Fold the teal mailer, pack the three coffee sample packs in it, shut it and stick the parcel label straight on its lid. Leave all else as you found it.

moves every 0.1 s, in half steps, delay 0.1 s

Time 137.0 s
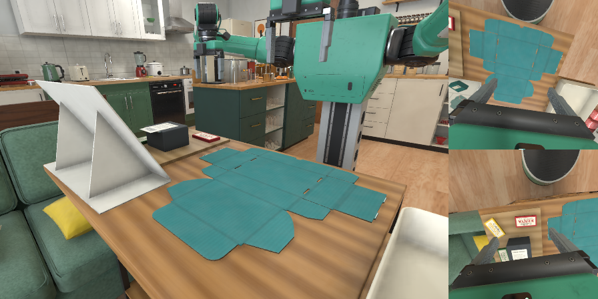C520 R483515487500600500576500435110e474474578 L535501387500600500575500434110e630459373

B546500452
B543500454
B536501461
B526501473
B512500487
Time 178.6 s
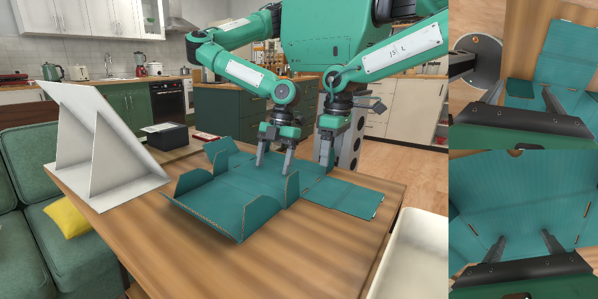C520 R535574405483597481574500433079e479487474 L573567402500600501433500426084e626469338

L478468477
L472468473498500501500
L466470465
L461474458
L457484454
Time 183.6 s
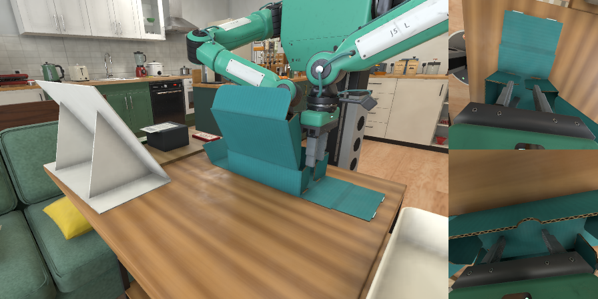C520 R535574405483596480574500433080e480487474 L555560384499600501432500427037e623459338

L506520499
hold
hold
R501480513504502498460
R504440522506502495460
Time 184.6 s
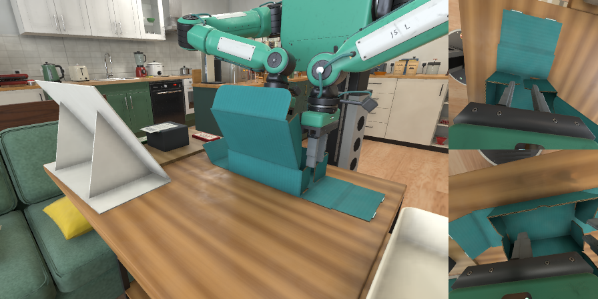C520 R530554416487598487574500432000e472474481 L555560384498600500432498427037e623459338

R421496576508500494500
R419500577508500494500
R422500575506500495500
R422502575506500495500
R422504574506500495500
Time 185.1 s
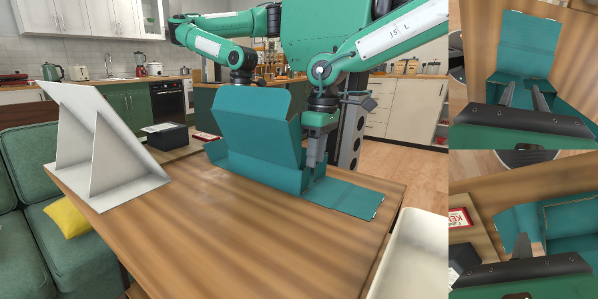C520 R506553438494600493574500433000e457468513 L555560384498600499432498427037e623459338

R422518565508500494500
R428536553508500494500
R446554531506502495500
R465562510506502495500
R491562491
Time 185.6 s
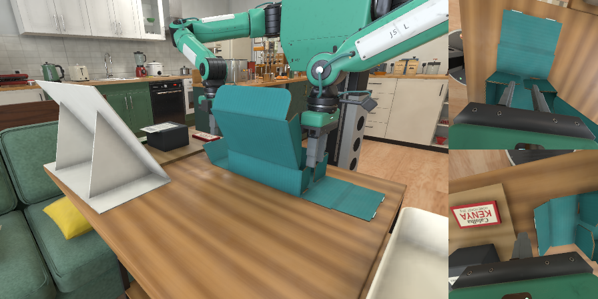C520 R489563449499600499573500432000e456472528 L555560384498600499432498426037e623459338

R515554480
R531526472e507520457
R537502465497500499500e505504458
R540486462489500490500
R539482465478500477527
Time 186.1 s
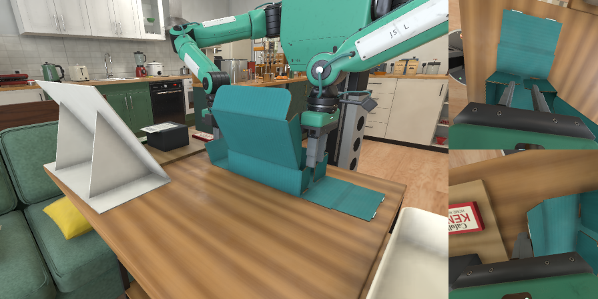C520 R495570443501600498574498432000e457476521 L555560384498600499432498426037e623459338

R528480474470500468500
R517478484465498461540
R513480485462498460528
R513488481462500460500
R522488470465500461500
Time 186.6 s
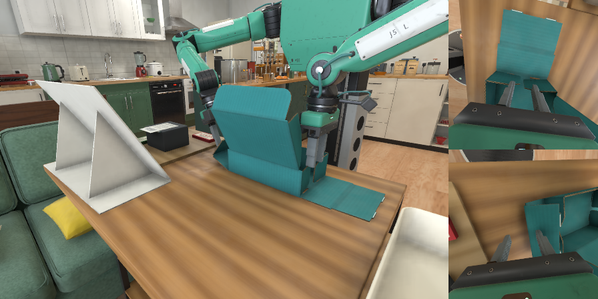C520 R501565437533590470566456440054e457481535 L555560384498600499432498426037e623459338

R528486461468502469500
R531486457480502481500 L506520499
R534486458
R537488456
R541490455500500500496e498498448
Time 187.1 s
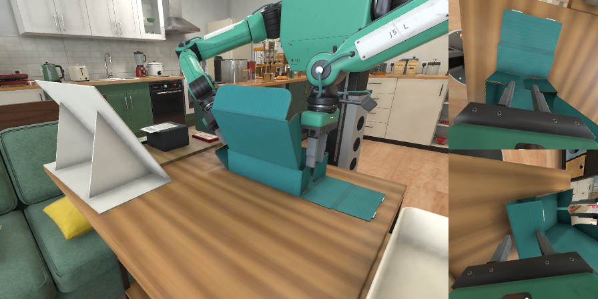C520 R510560426549574455555433450055e460490536 L555560384498600499432498426037e623459338

R541494459
R538498463501500502500
R531504472509500509500
R521508484516500521496
R511514491520502544500
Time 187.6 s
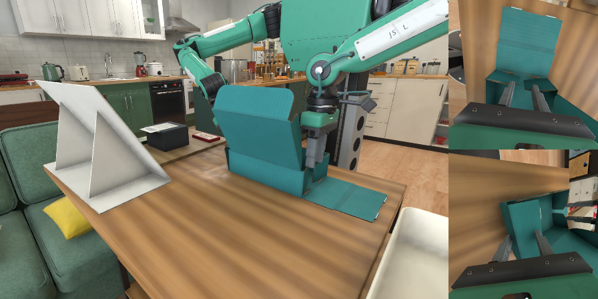C520 R518560418545579458558438447048e460489526 L555560384498600499432498426037e623459338

R503520492519506566496
R497520493513510576497
R490520493506514576489
R483520497498516572500
R479520498492516563490
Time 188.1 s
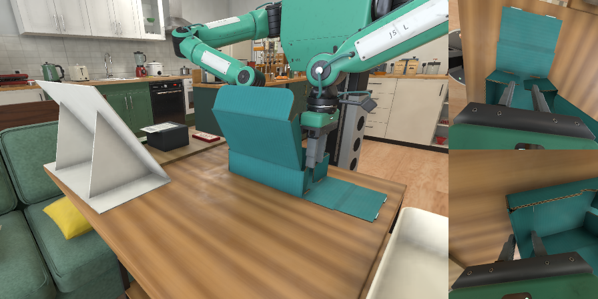C520 R517566417482592466576491436033e465481497 L555560384498600499432498426037e623459338

R476520505487516552490
R472524511487514543490
R473528513494512529490
R480534509500510515500
R486536509
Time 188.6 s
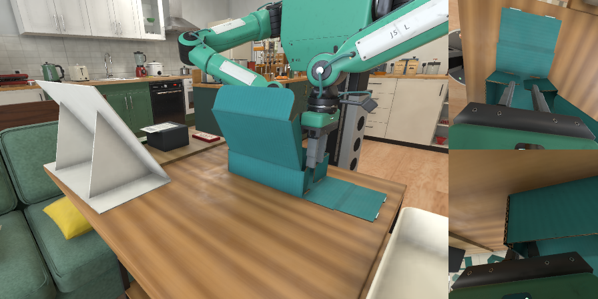C520 R513569417452578461570507429016e470487489 L555560383498600499432498426037e623459338

R488536508504504505496
R488538508504504505495
R488542508
hold
hold
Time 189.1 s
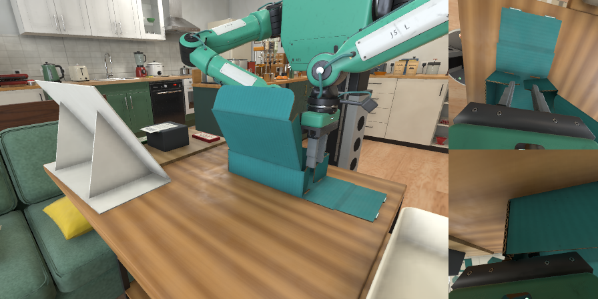C520 R513571418453580462570507429016e471488488 L555560383498600499432498426037e623459338

R485534507502506508500
hold
hold
L514514496
L521506493
L524494500
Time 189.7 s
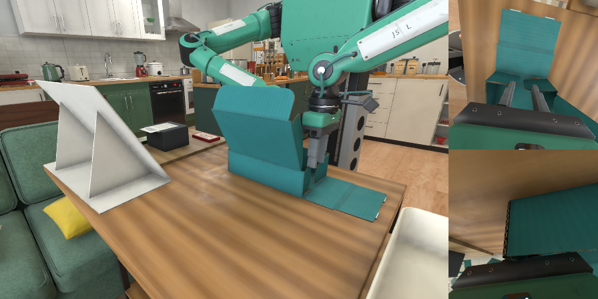C520 R513572418454580462570507429016e471488489 L556560383498600499432498426036e625459338

L525482511
R485534507 L530470517
L531462510
L534474493
L539488475501498497462
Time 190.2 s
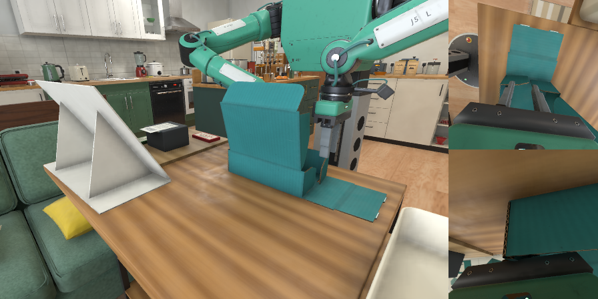C520 R514572418454580462570507429016e471488489 L564553384499600500432499426038e631457337

R488528503494500505500 L540498466500486500500
R492522502488494499500 L539502465500468500500e572516504
R492520502489494501507 L539502465500456500500e574524508
R490520502494496505490 L539502465499450498500
L541502464499446498500
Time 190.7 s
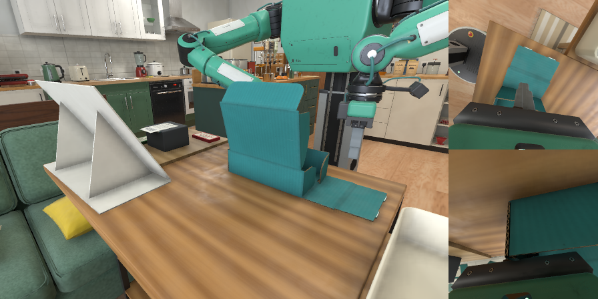C520 R514572417458581459572502431011e469488491 L576553374500600500458500409000e653460339

R488520503494500507505 L536504464500446500500
R486520504495502509504 L532510465500450500500
L517508479500470500500
hold
hold
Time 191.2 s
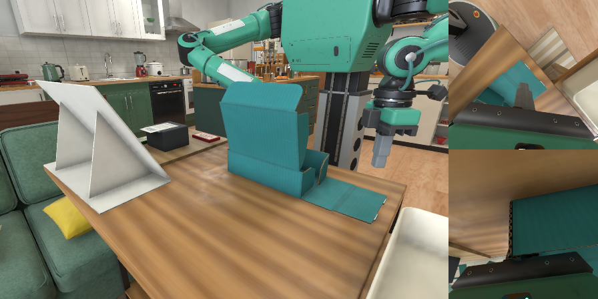C520 R514572417459581458573501431013e469488492 L582554367499600500491500400000e663461342

R498500501500500500500 L499498503500500500500
hold
L501498502
hold
hold
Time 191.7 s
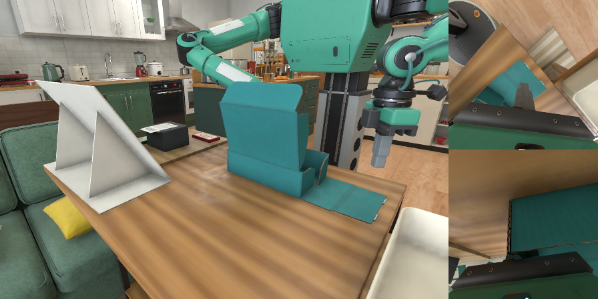C520 R514572417460582459573501431013e469487491 L582554366499600500491500400000e664461342

R495514509494500507500 L507504497499488498500
R490522511493500510500 L514512487499476498500
R492524512 L512524479498464501500
R493524510496502506500 L507536472498452501500
L505544472500446500500
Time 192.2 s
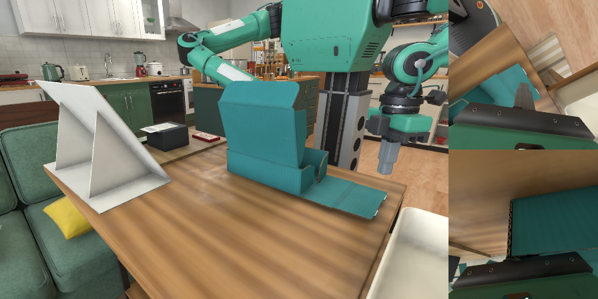C520 R513572417458580458572502431014e469488492 L585559362500600500518500402000e666463342

R495524509494500507500 L502544475500446500500
L502542479500446500500
L500542487500446500500e480514496
L501538493498448501500e482508495
R493522508 L499530498498452501500
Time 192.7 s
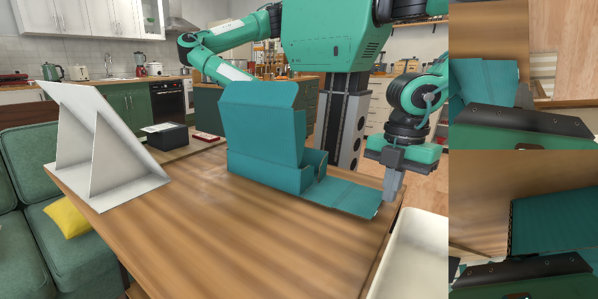C520 R513572417459581458572501431013e469488492 L585572357500600500563500423000e662466342

L501516502500470500500
L501504502500490500500
hold
hold
hold
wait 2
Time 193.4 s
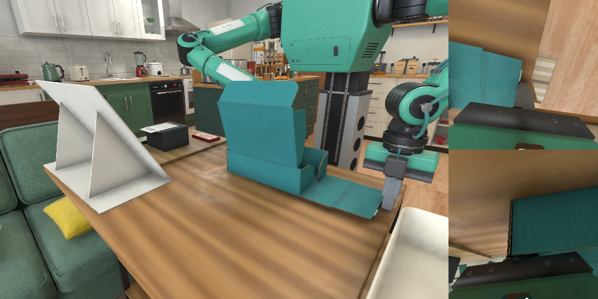C520 R513572417459581458572501431014e469488492 L585574357500600500573500432000e662468342

hold
L499496503
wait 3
R495522504 L493510490
R497522503 L487520482
L484516494
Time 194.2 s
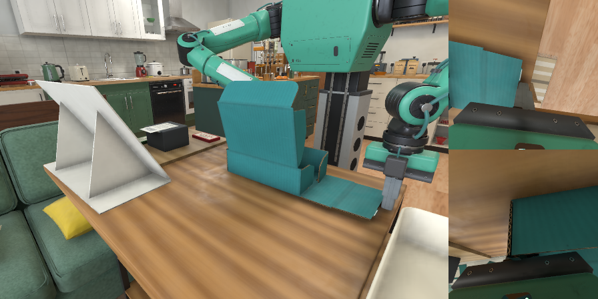C520 R513572417459581458572502431013e469488492 L585574356500600500573500432000e661468341

L481506507
L482500508
L485490507
L491478509
L491468513
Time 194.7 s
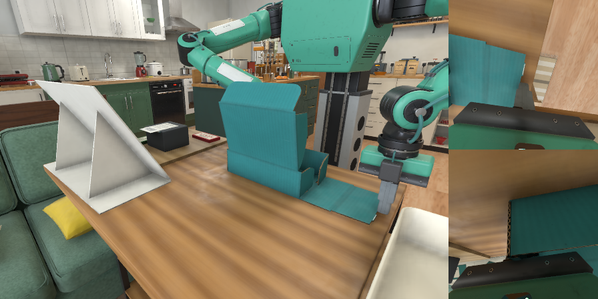C520 R514572417459581458572502431013e469488492 L582574355501600500573499432000e659468341

L486460517
L481458522
L474458530
L469468538503500503500
L466500551513502514500
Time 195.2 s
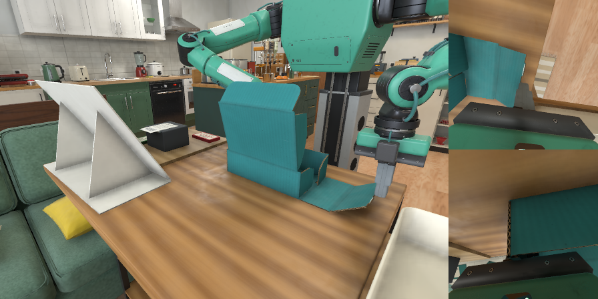C520 R514572417458581458572502431013e469488492 L579564358501600499574499432000e658466340

L468532561524506524527e503514501
L477524546533504533500e533510509
L485492525539502537540
L488484517541502541529
L483484515539500542500
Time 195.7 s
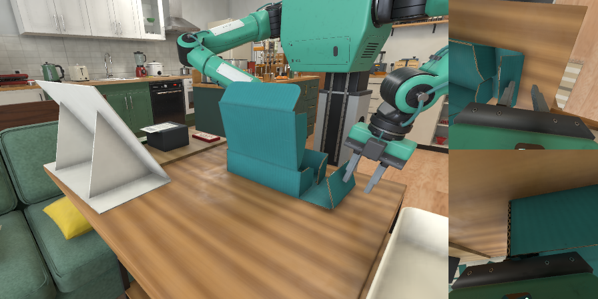C520 R514572417459581458573502431013e469488492 L572565368476594525567535435053e667468343

L470486520535500539500
L458484528531500534500
L455482532518500520500
L457484531
L455486536e458502486
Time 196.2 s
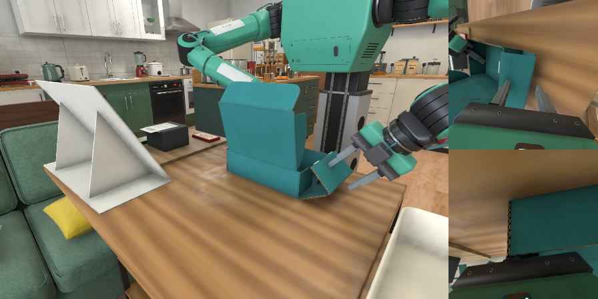C520 R514572417459581458573501431013e469488492 L565562373452575546554566448054e670471345

L455490541502500499495e453498484
L458494539
L464500541500500500500
L469504534492500493500
L480508523484500483497
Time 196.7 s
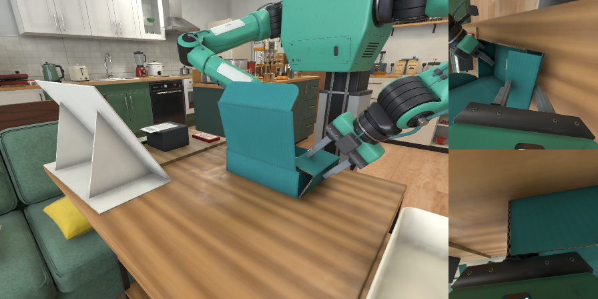C520 R514572417459581458573501431014e469488492 L553560383453576546554565447050e656471340

L488510512470498483495e432466485
L492512506458496484500e434466486
L492512506452496487497e436498494
L492518502444494488500e435522497
L488522499437490492489
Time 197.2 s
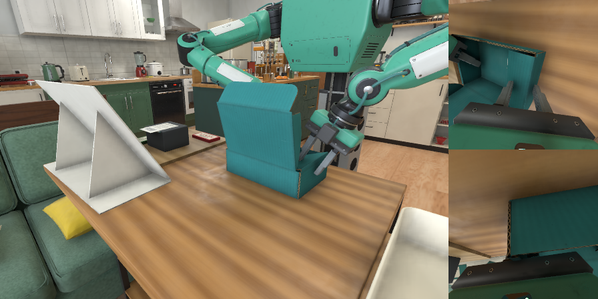C520 R514572418459581458573501431014e469488492 L551562385466593515564535431043e640467338

L490522492436486499500
L489522490440484508490
L494524483447484513490
L502526479455486516490e455558516
L508528479466488511487e466544513
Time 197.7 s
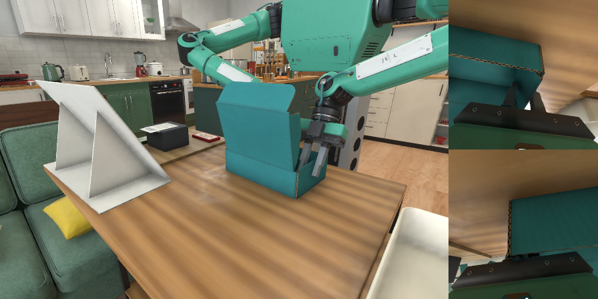C520 R513572418458581459572502431015e469488492 L550566382466587463572499431026e625478339

L507534486481490502500
R496526502 L503538492490492498500
R496532502 L502540495
R496534502 L502538495497494497494
L502540495
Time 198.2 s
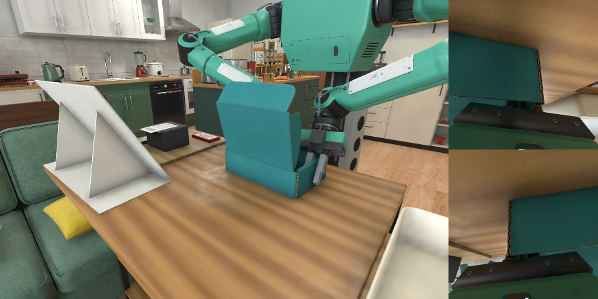C520 R513572418458581458572502431015e469488492 L552571379464579449575492434017e621484341

L501540493
hold
hold
L498534492
hold
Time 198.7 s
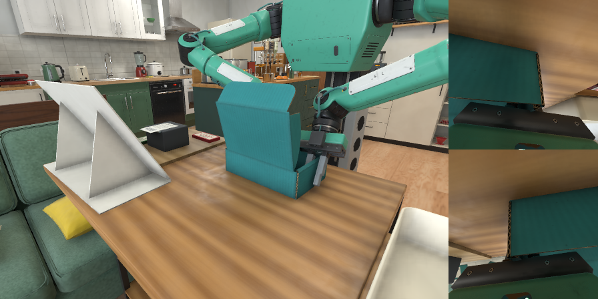C520 R513572418458581459572502431015e469488492 L552572379466581452575492435017e621484341

hold
hold
R499510503492498510518 L497532495
R502486504494500507500
R507458510507504497500 L497532495
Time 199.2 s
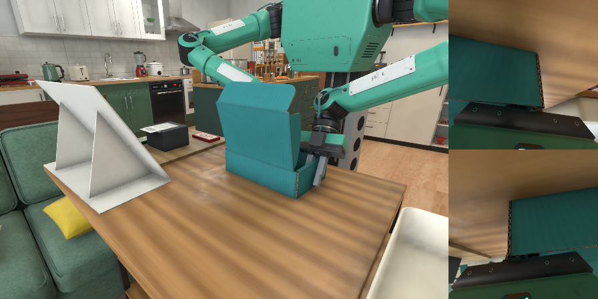C520 R513572418458581459572502431019e469488492 L552572379466581452575493434017e622484341

R509432516522506486500 L497528495486494504515
R513422518529502471500 L498508496e475512507
R513422523525500464500 L500482500489496501500
R499432540514502474500 L504452509506500495500
R485442558505510487500 L516430517526504486500
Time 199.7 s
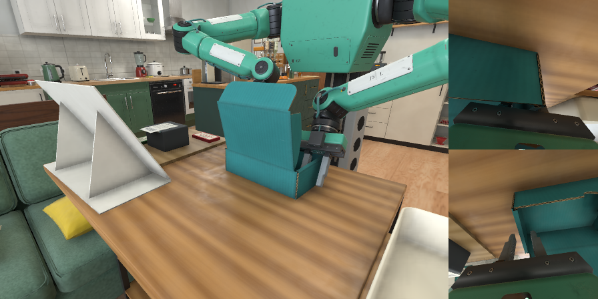C520 R516556422474594476571502430033e464476494 L552571379467581452575492435032e620483341

R473460570500530491500 L523420520537506481500e548420485
R464478574499550489500 L520426519541502479500
R455492574499558489500 L514450511540482486500
R454500572499558489540 L511478504536462497500
R454504572501558488540 L511492499533454500500
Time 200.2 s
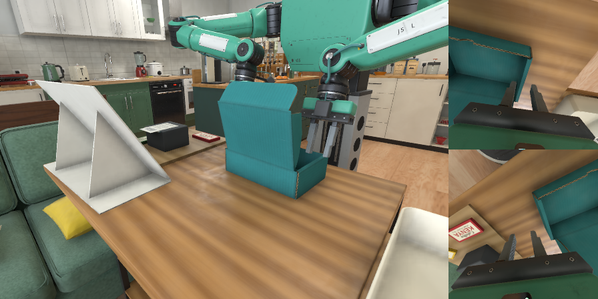C520 R508547439479597485545496411033e458471514 L556553384481596481576502435032e633467337

R456504571500558487539 L511494499533452500500
R454504572499558487500 L513494499533452500500e543500502
R455504574499556489500 L513496499533452500500e546500503
R455504574501558488500 L508500498534452502500e542502505
R456504571501558488500 L506508499531452501540
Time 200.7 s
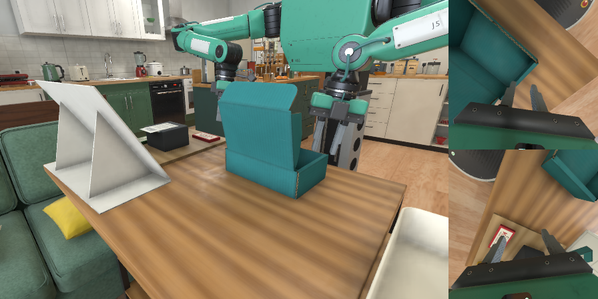C520 R495547458485599495491494401078e456473539 L559551383484599505596517478032e646467338

R453504570499558489500 L504510498533452500540
R457502568499556489500 L500510500533454500540
R463502559499558487500 L499512503531454501526
R471502546499554489500 L499512503532452503500
R484502527501532493500e508492527 L498510501534452502500
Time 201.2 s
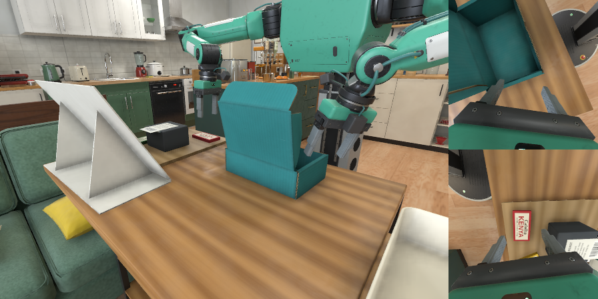C520 R482548476496600500440498420078e460473563 L559554383476594526595516528090e655470340

R495500509501510497500 L498508501533452500500
L498508501531454501500
R503500501 L500508500529456502500
L501504502518472501500
L501500502
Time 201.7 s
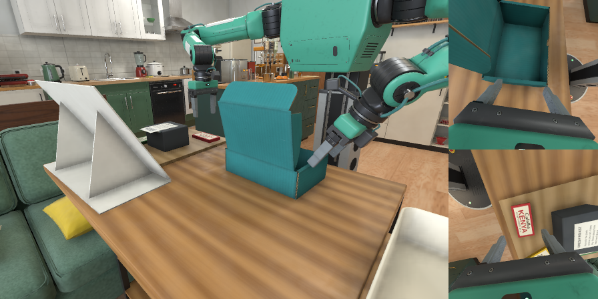C520 R480548479499600501429500430078e461472567 L558556382461583539572502569090e663472343

L499498503501500502500
hold
L501500502500500500500
hold
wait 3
L503498501
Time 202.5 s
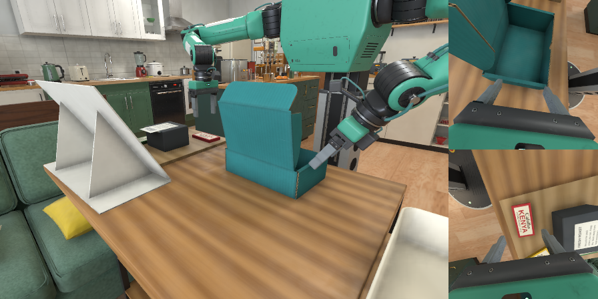C520 R480548479499600501429500430078e461472567 L558557382459582540569500572090e664473343

R503500503 L503498503
L503500503
hold
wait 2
R499534498
R500570496
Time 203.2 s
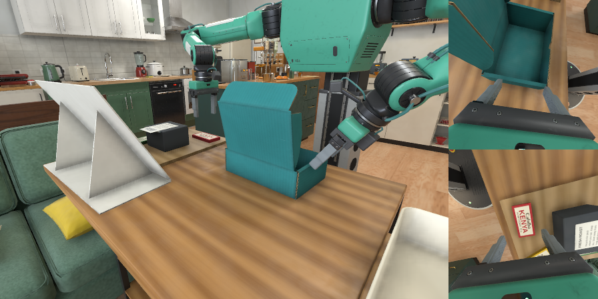C520 R480549479499600501429500430078e461473567 L559557383459582540569500572090e665473343

R501584497
R501580497
R501566502
R502548504
R501526502
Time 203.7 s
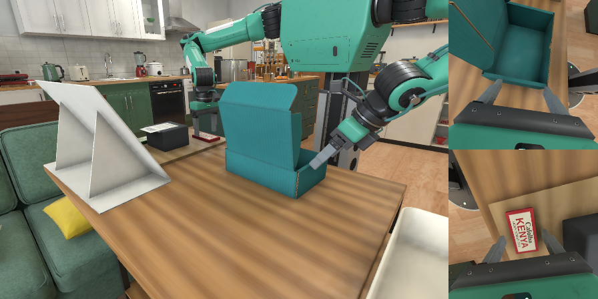C520 R480569478500600502429501430078e461481563 L558557383459582540569500572090e665473343

hold
hold
R503498501500502500472
hold
hold
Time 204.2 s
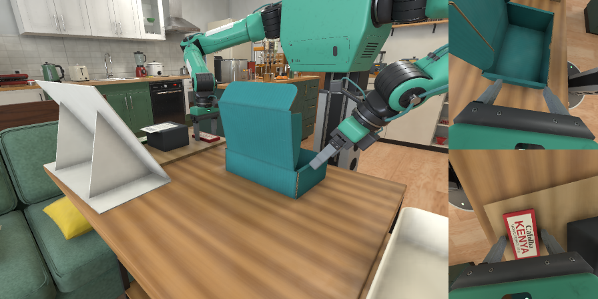C520 R480572478499600501428501430058e461482562 L559557383459582540569500572090e665473343

hold
hold
hold
R501464502500500500490e496480506
R501430502e494462511
R502410499
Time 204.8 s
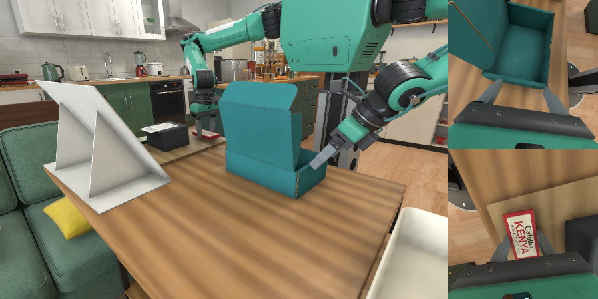C520 R480567478499600501428500431056e461481563 L558557383459582540569500572090e665473343

R506412495500496500500
R521426475500480500500
R537448450500460500500
R549472434501450502500
R554490427500448500500
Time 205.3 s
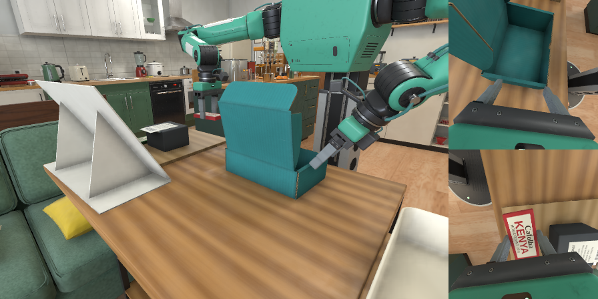C520 R487548469499600501448500415056e458474555 L559557383459582540569500572090e664473343

R556498426500446500500e485504397
R556500426500446500500
R556500426500446500500
R556500426500446500500 L501498502
R556500426500446500500
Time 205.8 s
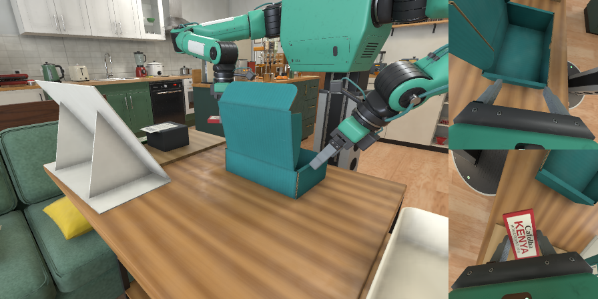C520 R503548448498600501497501400056e456475526 L559557383459582540569500572090e665473343

R556500426499448498500
R556500426499448498500
R553502425498446501500
R553502425498446501500
R553502423500448500500
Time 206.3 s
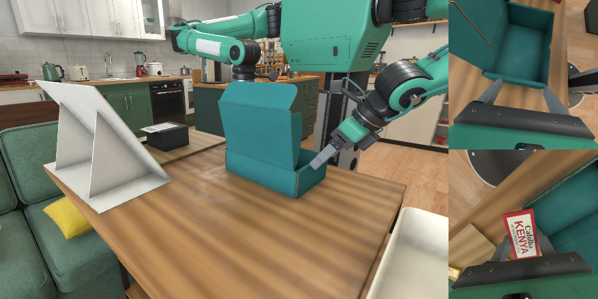C520 R517549429499600500541501409056e461476505 L559557382459582540569500572090e665473343

R549502425500452500500
R549504425498458501500
R550510426497474499500
R546520428
R531544442
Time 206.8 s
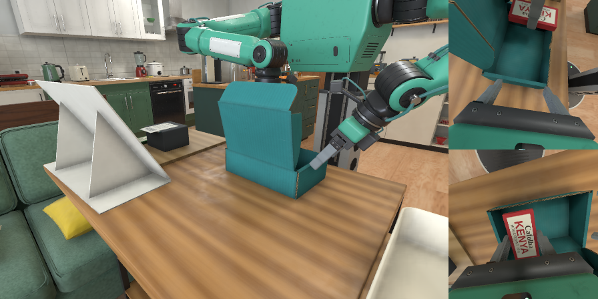C520 R531551408499600500570500429056e472478482 L559557382459582540569500572090e664473343

R517568459
R502578479
R494576492
R493562499
R496546502500500500519
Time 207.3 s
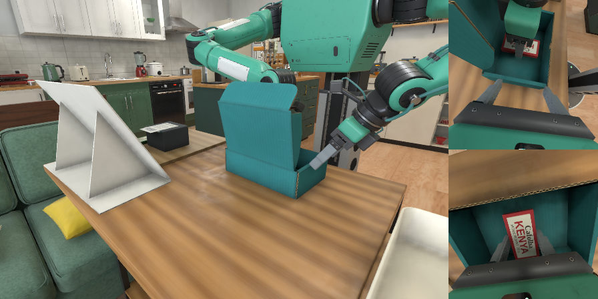C520 R533570399499600499570500429056e481488473 L559557382459582540569500572090e664473343

R499522503
R502504504
hold
hold
hold
hold
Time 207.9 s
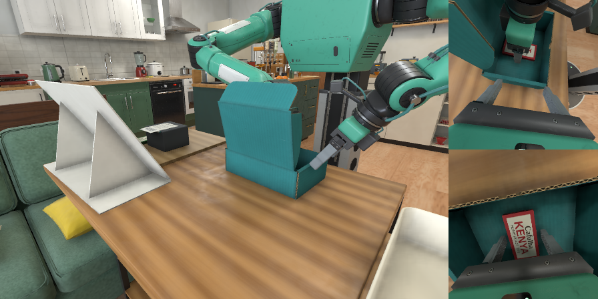C520 R533574399499600499570500429075e482491473 L559557382459582540569500572090e664473343

hold
R499498503
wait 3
R503452505
R505406511
R496392526
R485404544
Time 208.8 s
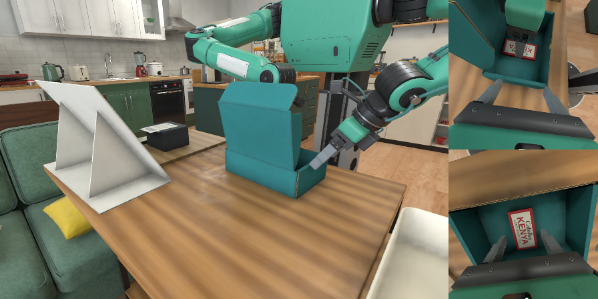C520 R533562401499600499570500429075e480486474 L559557382459582540569500572090e664473343

R467430568
R453458590
R445480600
R442492599
R441496597500498500500
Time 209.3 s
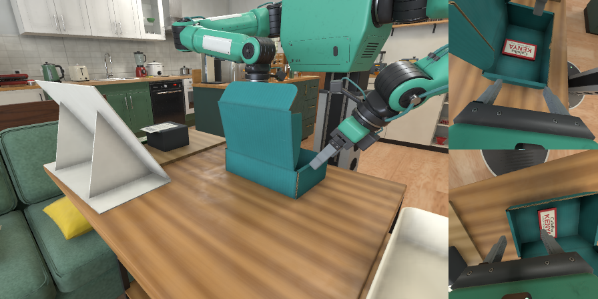C520 R522548421499600499570500429075e466475491 L558557383459582540570500572090e664473343

R443496588501496502500e466478593
R462498557e480470553
Re494464507
Re500456485
R485498520500496500504 Le492496497
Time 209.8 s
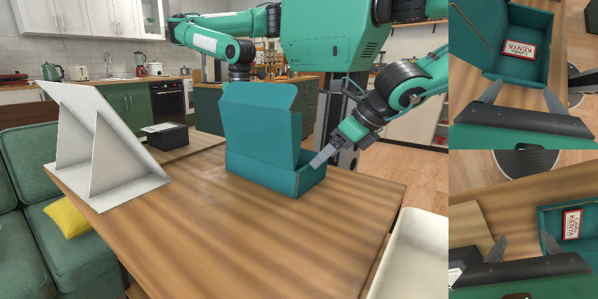C520 R512548436499600499572500430075e458469509 L559557383459582540569500572090e665473343

R453496557500490500500e483492574
R430496583500486500500e482496605
R424500588499486498500e487492616
R422498584500486500500e494486615
R426500583502486499500e502486605
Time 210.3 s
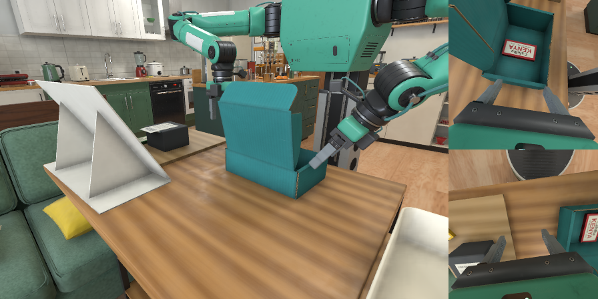C520 R494548454499600498579500439079e455463534 L558557383459582540570500572090e664472343

R426500583502486499500
R423498582501486502500
R424498583501486502500
R424498583500486500500
R423500582500486500500e528492589
